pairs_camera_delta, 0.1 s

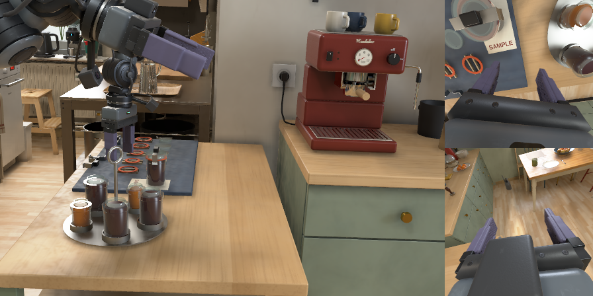R -31 -115 664, 91 41 4, -8 27 -96, 94. L -269 9 1320, -6 96 28, -36 24 -90, 70. Base. Camera 1302, 4 -96 -28

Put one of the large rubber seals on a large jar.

R: position x=+0 y=+0 z=+0 | L: position x=+3 y=+1 z=+50 rotation rx=+0.7 ry=-7.2 rz=-2.5 | base forward=+0 left=+0 turn_left=+0.0
